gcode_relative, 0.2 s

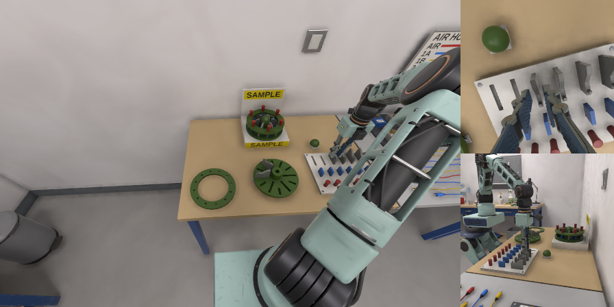R 479 -373 865, -1 0 -100, -1 -100 0, 22. Base. Camera -3 130 1463, 65 -4 -76, -6 -100 0

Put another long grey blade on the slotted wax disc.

G91 G1 X-0.2 Y-0.5 Z-14.6
